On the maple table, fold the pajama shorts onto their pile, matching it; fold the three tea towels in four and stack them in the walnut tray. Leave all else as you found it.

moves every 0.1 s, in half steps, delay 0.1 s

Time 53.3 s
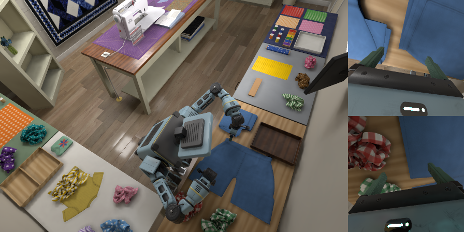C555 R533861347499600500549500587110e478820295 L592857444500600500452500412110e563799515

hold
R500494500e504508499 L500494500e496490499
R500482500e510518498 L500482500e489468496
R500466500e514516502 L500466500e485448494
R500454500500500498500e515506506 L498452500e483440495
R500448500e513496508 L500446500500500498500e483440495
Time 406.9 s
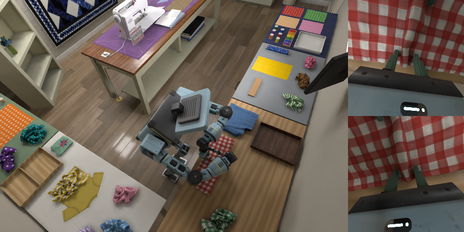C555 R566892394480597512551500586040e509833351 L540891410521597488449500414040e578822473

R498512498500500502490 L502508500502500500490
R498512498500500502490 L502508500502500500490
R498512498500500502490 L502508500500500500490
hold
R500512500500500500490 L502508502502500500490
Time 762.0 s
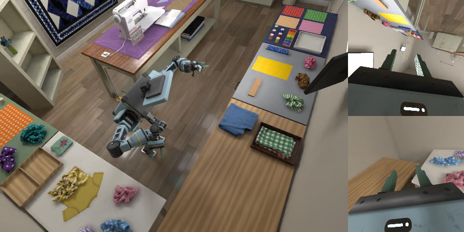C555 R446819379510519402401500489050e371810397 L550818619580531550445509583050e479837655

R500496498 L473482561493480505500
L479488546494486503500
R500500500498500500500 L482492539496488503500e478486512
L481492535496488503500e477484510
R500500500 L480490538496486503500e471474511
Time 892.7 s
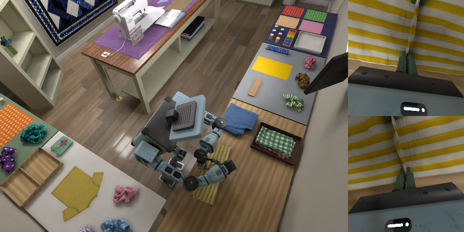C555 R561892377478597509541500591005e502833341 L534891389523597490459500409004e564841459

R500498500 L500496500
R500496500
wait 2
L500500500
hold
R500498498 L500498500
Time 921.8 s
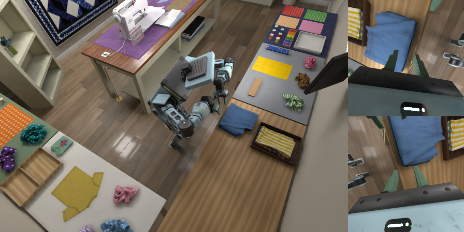C555 R566847490546589502576461448041e499791424 L580847515522589461419539543041e602812605

hold
hold
hold
hold
hold
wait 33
done
